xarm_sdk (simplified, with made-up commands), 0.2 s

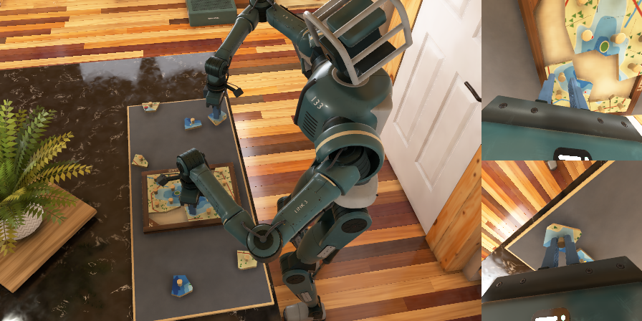R 409 -217 54, 0 1 -100, 24 97 1, 13. L 469 195 57, 0 -1 -100, -18 -98 1, 27. Base. Camera 363 1033 1236, -2 -66 -75, -100 1 2
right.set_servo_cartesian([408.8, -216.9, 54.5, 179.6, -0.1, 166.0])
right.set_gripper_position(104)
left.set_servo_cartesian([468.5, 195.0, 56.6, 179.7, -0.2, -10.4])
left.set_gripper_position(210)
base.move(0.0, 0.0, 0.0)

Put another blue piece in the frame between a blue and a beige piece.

right.set_servo_cartesian([410.7, -200.2, 76.5, 179.8, -0.6, 169.5])
right.set_gripper_position(1)
left.set_servo_cartesian([459.5, 204.4, 73.6, 179.7, -0.1, -10.9])
base.move(-0.2, -0.2, 0.0)
